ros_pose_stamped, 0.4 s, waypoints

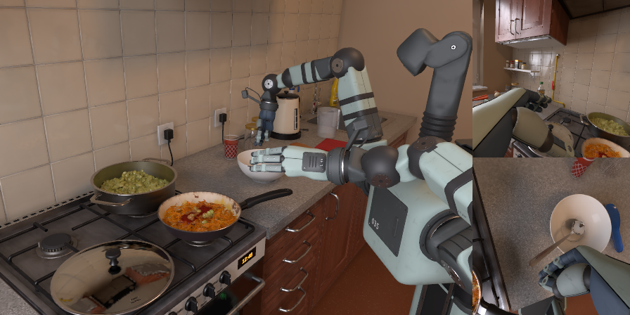R 339 -488 206, 31 67 -68, -20 -65 -73, 0, tips 13 35 104, 20 42 105, 5 40 104, -8 35 51. L 409 41 351, 32 -83 -46, -94 -20 -30, 81, tips 13 10 103, 18 -89 104, 3 -89 105, -11 -90 102. Camera 589 722 629, -13 -92 -36, -99 13 3
right_pose: {position: {x: 0.3392, y: -0.4879, z: 0.2056}, orientation: {x: -0.903, y: 0.153, z: -0.105, w: 0.388}}
right_gripper: {position: 0.0000}
right_thumb: {thumb_x: 0.0135, thumb_y: 0.0351, thumb_z: 0.1038}
right_index: {index_x: 0.0202, index_y: 0.0424, index_z: 0.1052}
right_middle: {middle_x: 0.0051, middle_y: 0.0403, middle_z: 0.1042}
right_ring: {ring_x: -0.0084, ring_y: 0.0346, ring_z: 0.0508}
left_pose: {position: {x: 0.4087, y: 0.0415, z: 0.3509}, orientation: {x: 0.612, y: -0.595, z: 0.472, w: 0.218}}
left_gripper: {position: 0.0806}
left_thumb: {thumb_x: 0.0126, thumb_y: 0.0103, thumb_z: 0.1033}
left_index: {index_x: 0.0178, index_y: -0.0890, index_z: 0.1043}
left_middle: {middle_x: 0.0034, middle_y: -0.0895, middle_z: 0.1053}
left_ring: {ring_x: -0.0106, ring_y: -0.0901, ring_z: 0.1021}

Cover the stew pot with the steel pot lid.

right_pose: {position: {x: 0.4233, y: -0.4049, z: 0.1998}, orientation: {x: -0.911, y: -0.013, z: -0.193, w: 0.364}}
right_gripper: {position: 0.0041}
right_thumb: {thumb_x: 0.0127, thumb_y: 0.0307, thumb_z: 0.1045}
right_index: {index_x: 0.0201, index_y: 0.0476, index_z: 0.1052}
right_middle: {middle_x: 0.0051, middle_y: 0.0476, middle_z: 0.1051}
right_ring: {ring_x: -0.0084, ring_y: 0.0336, ring_z: 0.0548}
left_pose: {position: {x: 0.4088, y: 0.0421, z: 0.3510}, orientation: {x: 0.612, y: -0.595, z: 0.473, w: 0.218}}
